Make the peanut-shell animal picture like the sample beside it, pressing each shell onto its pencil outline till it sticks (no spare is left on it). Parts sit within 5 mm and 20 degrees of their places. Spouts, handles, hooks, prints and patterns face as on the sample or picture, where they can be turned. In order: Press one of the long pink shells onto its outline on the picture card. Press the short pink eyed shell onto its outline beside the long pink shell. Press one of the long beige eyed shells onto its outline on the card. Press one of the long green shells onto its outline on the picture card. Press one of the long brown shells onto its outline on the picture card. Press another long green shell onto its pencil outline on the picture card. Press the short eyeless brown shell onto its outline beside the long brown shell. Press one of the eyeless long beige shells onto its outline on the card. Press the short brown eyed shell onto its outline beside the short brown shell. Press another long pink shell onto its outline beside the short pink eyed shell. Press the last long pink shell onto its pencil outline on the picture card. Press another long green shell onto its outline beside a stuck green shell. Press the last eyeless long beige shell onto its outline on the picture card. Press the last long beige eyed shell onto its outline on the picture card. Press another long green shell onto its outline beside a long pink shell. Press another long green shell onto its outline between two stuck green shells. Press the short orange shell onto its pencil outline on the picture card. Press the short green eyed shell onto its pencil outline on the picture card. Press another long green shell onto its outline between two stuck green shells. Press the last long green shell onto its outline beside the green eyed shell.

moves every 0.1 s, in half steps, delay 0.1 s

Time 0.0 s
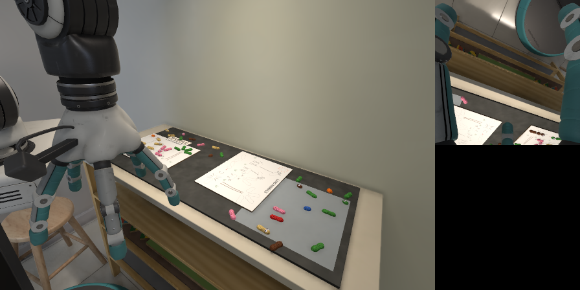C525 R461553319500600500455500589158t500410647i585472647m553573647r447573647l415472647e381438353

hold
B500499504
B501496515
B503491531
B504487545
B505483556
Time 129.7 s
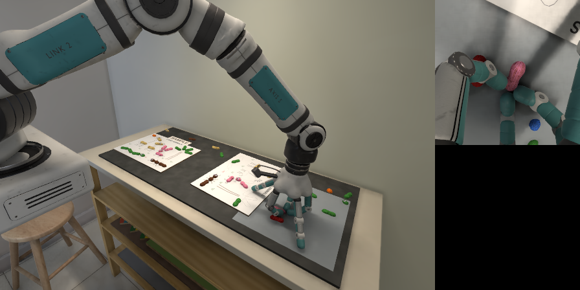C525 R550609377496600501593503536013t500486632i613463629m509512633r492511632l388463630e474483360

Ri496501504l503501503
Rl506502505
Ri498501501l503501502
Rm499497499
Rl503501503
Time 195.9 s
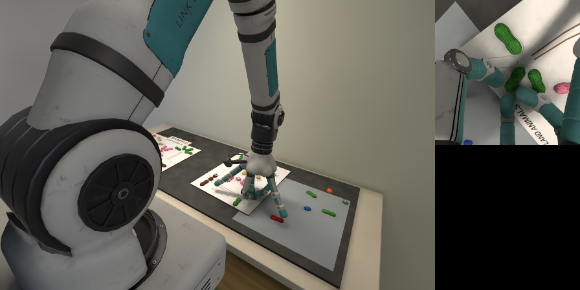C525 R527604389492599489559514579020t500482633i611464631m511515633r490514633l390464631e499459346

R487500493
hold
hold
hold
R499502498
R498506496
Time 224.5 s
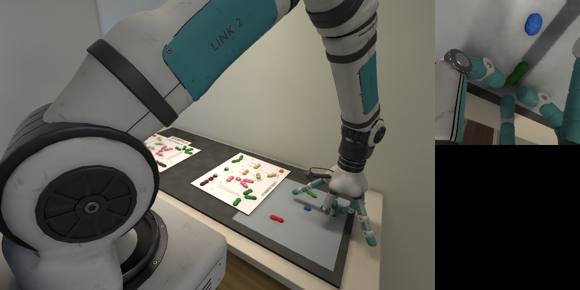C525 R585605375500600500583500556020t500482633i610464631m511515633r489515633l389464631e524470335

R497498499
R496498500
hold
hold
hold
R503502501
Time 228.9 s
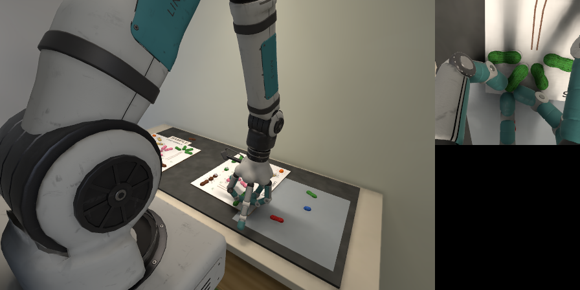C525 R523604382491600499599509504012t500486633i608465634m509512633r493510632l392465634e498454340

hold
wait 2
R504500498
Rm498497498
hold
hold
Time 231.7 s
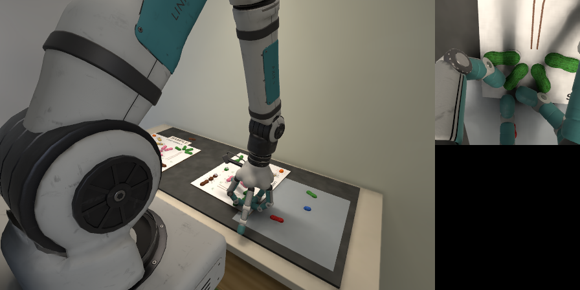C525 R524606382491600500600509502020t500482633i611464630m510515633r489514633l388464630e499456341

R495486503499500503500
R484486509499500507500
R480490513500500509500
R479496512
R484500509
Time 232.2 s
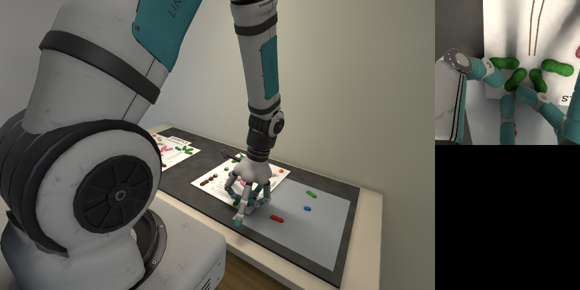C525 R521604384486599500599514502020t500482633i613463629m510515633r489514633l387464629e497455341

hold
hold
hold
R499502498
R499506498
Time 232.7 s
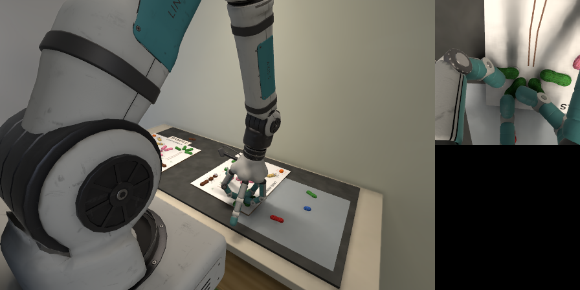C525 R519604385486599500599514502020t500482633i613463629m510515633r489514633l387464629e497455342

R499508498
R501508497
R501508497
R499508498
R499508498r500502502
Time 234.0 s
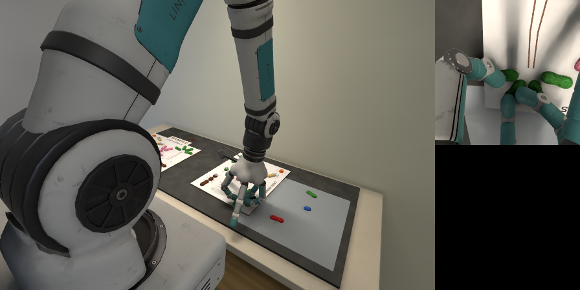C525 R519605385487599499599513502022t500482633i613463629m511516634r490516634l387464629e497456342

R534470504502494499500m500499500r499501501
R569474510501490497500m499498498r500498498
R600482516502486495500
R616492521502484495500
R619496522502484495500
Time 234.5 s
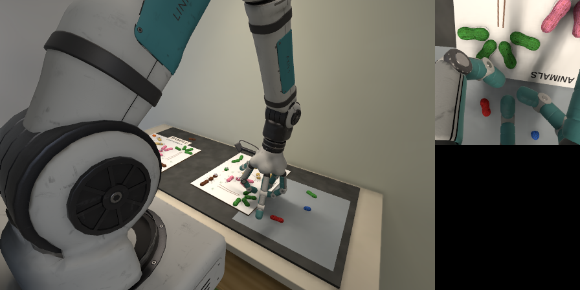C525 R540599389490599499599510512021t500482633i613463629m511515633r489516633l387464629e504458341

R619500522503484494500m500499500
R619500522503484494500
R616506521503484494500
R608512518503484494500
R580518513503488494500
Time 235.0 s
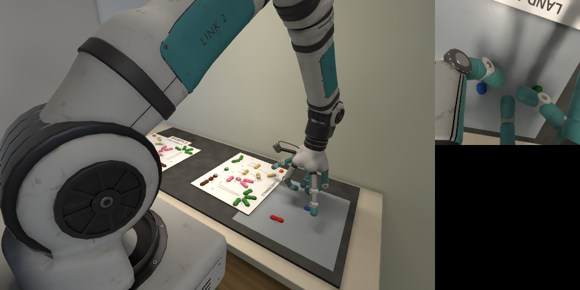C525 R572601395494600501596506527021t500482633i613463629m511515633r489515633l387464629e518471344

R548518508502494495500
R522512502501498497500
hold
hold
hold
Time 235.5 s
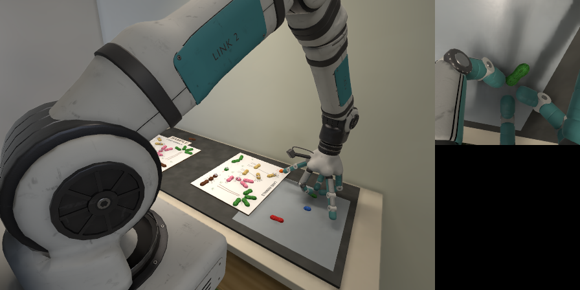C525 R578604396496600501595504530021t500482633i613463629m511515633r489515633l387464629e522475345

hold
R500498500
R502500499
R504506498
R508510498
R509510500
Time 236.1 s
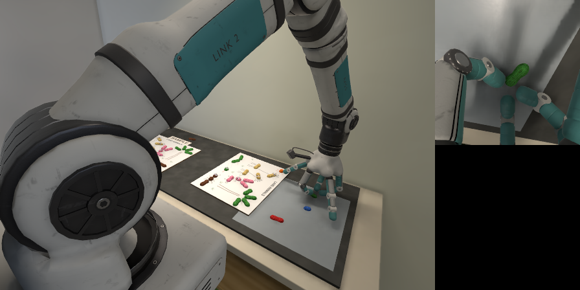C525 R579605396496600501595504530021t500482633i613463629m511515633r489515633l387464629e523476345

R508512498
R504514498
R501512497
R499506498
R499502498
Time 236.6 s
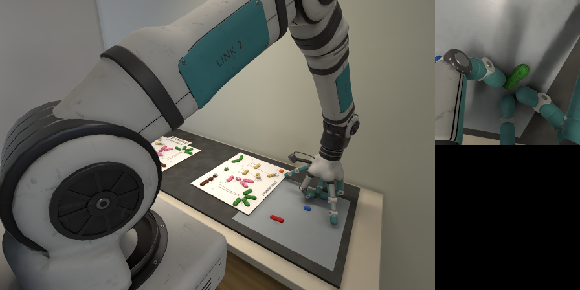C525 R581609396496600501595504530021t500482633i613463629m511515633r489515633l387464629e524479346

Rr500499499
R499500498
hold
hold
Rr501499500
hold
hold
Rr500500501
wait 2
Rt500504500m498497500r502498500
Rt500505500m497496500r503496500
Rt500505500m497496500
R496500497t500502499i498501502m499498499r501498499l502500502
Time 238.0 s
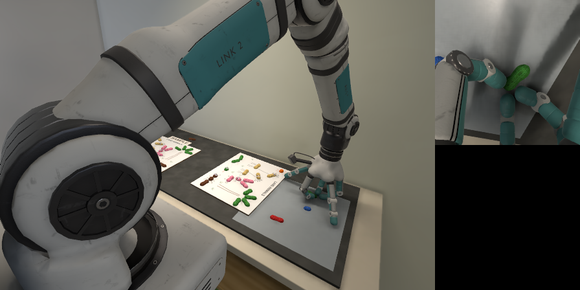C525 R581609396496600501595504530013t500486633i613463629m509512633r492512633l387464629e524479346

Ri495502504m499498498r501499499l505501504
R499500498t500502498i494502505m498497498r501499499l505502505
Ri494502505
Rl504501503
Ri497501503l502500501
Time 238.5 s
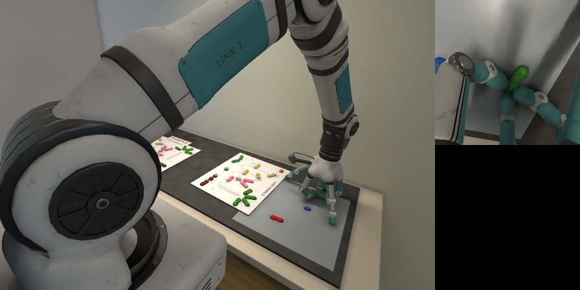C525 R580609396496600501595504530011t500486633i607466634m508512633r493510632l391465633e524479346

hold
Rl503501503
R499494498i499500500l505502504
R499486498i501499499
R492474502500502500500i501500499m499497498l502501501
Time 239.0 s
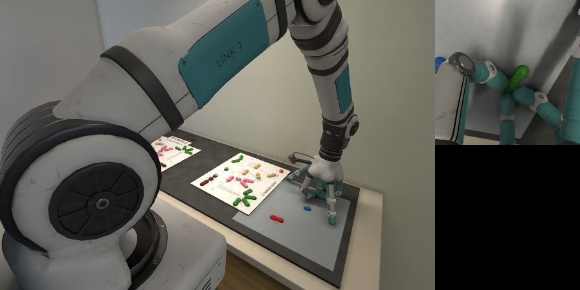C525 R580608396496600501595504530011t500486633i604466637m508512633r493510632l394465635e524478346

R481460511500506500500i499500500l501501501
R458458523500514500500
R430468538501524502500
R411480549499532503500
R404490555499534503500
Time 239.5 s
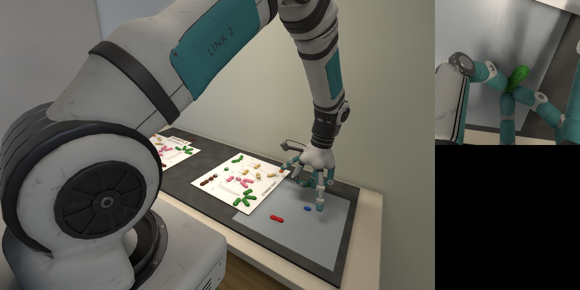C525 R569600403495600502599504517011t500486633i603466637m508512633r493510632l396467637e515471348

R403496555499534503500
R402500554499534503500
R404498555499534503500
R404498555500534504500
R404498555500534504500
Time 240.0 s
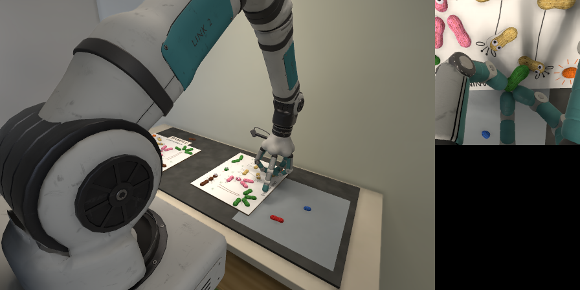C525 R543599418494600502599506484011t500486633i603466637m508512633r493510632l396467637e503468355

R402500554500534504500
R403504553502534504500
R407508551502534504500
R423514542501528502500
R450518530501518502500
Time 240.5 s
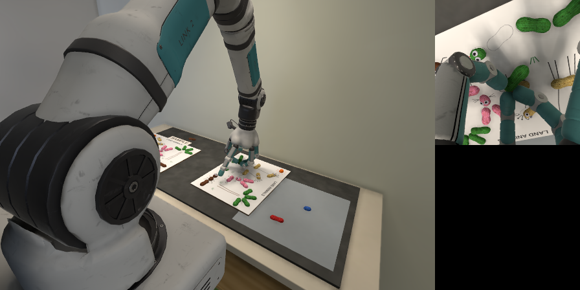C525 R517601433492600504589509455011t500486633i603466637m508512633r493510632l396467637e492470362

R474516514501510502500
hold
hold
hold
R501498497
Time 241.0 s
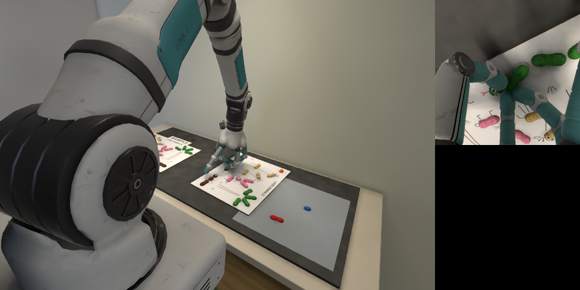C525 R512604437492600505585509449011t500486633i603466637m508512633r493510632l396467637e491472364

hold
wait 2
R503504496500506500500
R504510495500510500500
R503512496
R501510497
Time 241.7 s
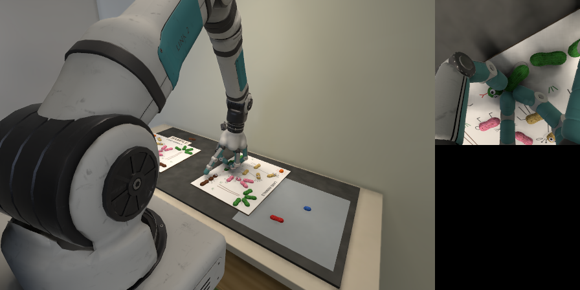C525 R513606436492600505583509445011t500486633i603466637m508512633r493510632l396467637e492472364

hold
R501502497
hold
hold
hold
Rt500501500m500498499
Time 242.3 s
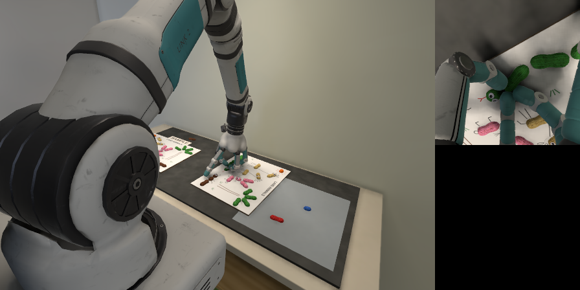C525 R513607436492600505583509445011t500486633i603466637m508512633r493510632l396467637e492473365

Rt500499500m500499500
Rm500501500r500501500
Rm500501500r499501500
Rt500497500i503499498m502503500r498503500l497499498
Rt500497500i506498496r497504501l494498495
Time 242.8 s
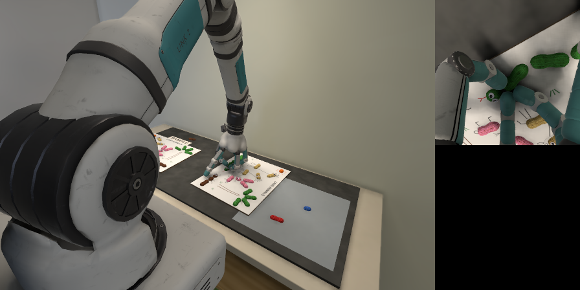C525 R513607436492600505583509445013t500485633i603466636m509513633r493511631l396466637e492473365

Ri507498495r497504501l493498494
Ri506498495l496498496
R499496498i504499496
R499494498
R501490497
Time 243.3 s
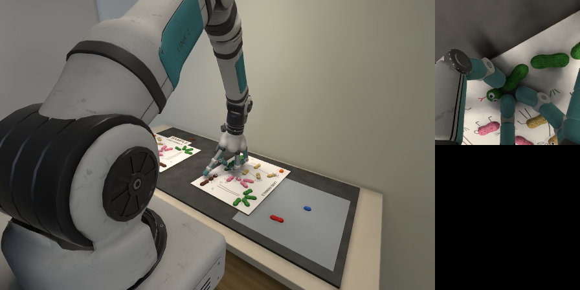C525 R513607437492600505583509445020t500482633i611464630m510514633r490514632l392465634e492473365

R501488497m500500499l494498494
R499486503502500504500
R494486515504500507500i501500500l495499495
R492490523506500506500l498499498
R489496522l498499498
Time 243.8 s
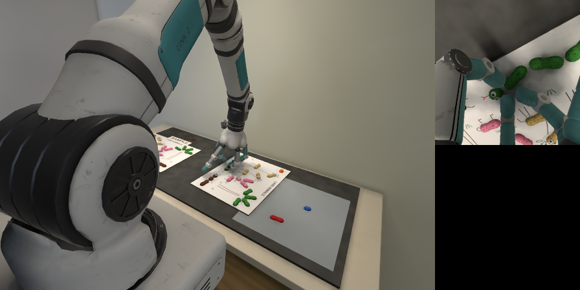C525 R512604440489599507583513445020t500482633i614463628m510514632r490515633l391465633e492473364

R490500515501500502500
R497498506l496499496
hold
hold
Rl498499498
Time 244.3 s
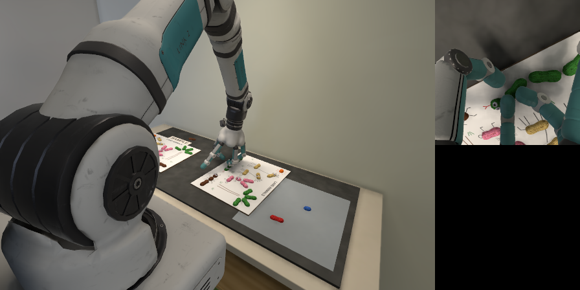C525 R510604442488599507583514445020t500482633i613463629m510514632r490515633l391465633e491474365

R501500497
R501504497
R503506496l496499496
R502508499
R501508497
R501508497l498499498
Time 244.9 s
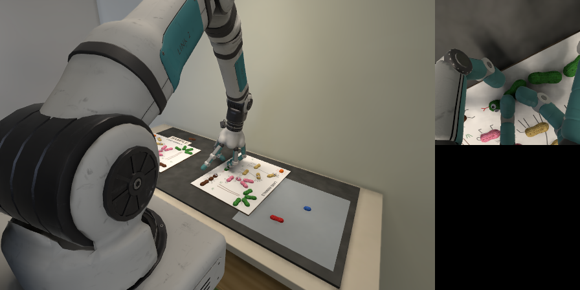C525 R511605442488599508583514445019t500482633i613463629m510514632r490514632l391464633e492475366

R499508498m500501501
hold
Rm501502502r500502503l496499496
hold
Rm501502503r500503504
R499500498t500496500m504506503r497506504l498499498
R498492496t500492500m506510503r494510504
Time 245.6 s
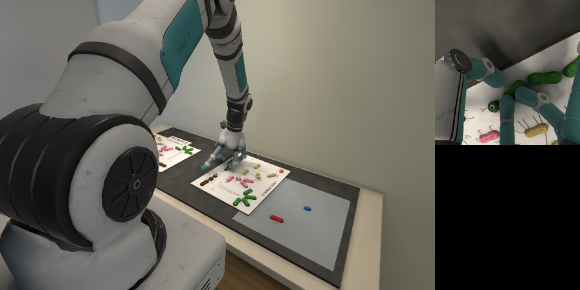C525 R511606442489599507583514445019t500482633i613463629m510514632r490513631l391465633e492475366

R498482496t500490500m509513502r491515503
R500474496t500489500m509513500r489517502l496499496
R497464490t500489504m507509503r492511503
R489454481499500498500t500490507m505506506r495506505
R474454462498500496500r498501505
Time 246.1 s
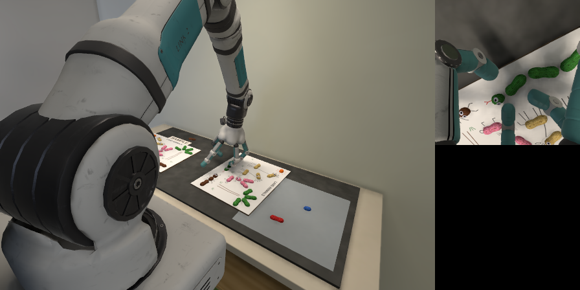C525 R510600441488599507583514445055t500467635i613463629m521529635r479531636l392464633e490470362

R457468439497500495500
R446478422497500495500t500497502
R442478415494500494500t500499500
R443470413494500494500
R440464412494500494500t500501499
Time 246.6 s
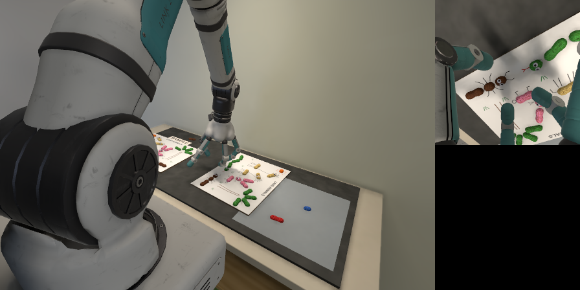C525 R497592423494600504583508445061t500461640i613464629m523531640r477531640l392465633e481455349

R441460414494500494500
R443460417494500494500
R454466429495500496500
R469476451496500497500
R484486475
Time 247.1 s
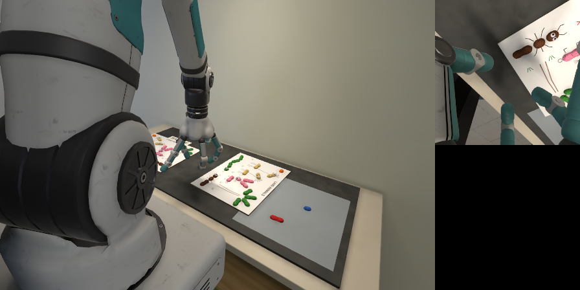C525 R483582402499600501583501445061t500462639i613464629m523531640r477531640l392465633e472445332

R494494489497500499500
hold
hold
hold
hold
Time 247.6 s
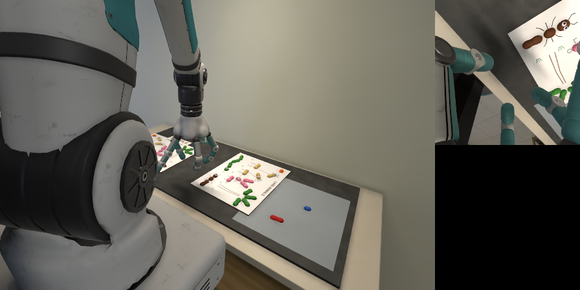C525 R482581400500600499583500445061t500462639i613464629m523531640r477531640l392465633e472444331

hold
hold
hold
hold
hold
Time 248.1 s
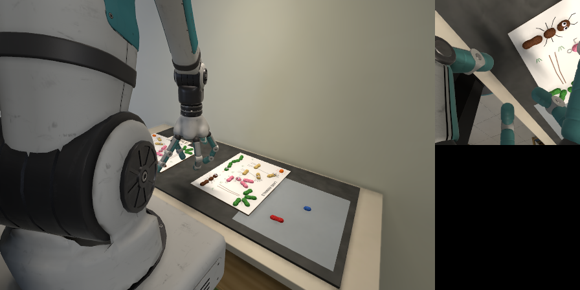C525 R482581400500600499583500445061t500462639i613464629m523531640r477531640l392465633e472444331

hold
hold
hold
hold
hold
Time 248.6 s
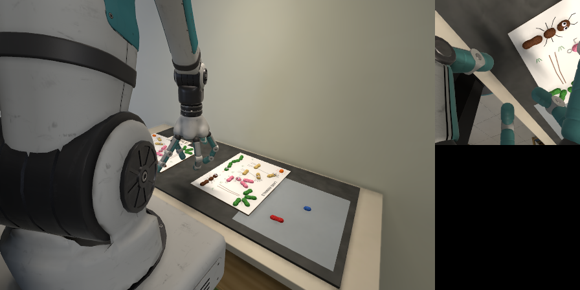C525 R482581400500600499583500445061t500462639i613464629m523531640r477531640l392465633e472444331

done
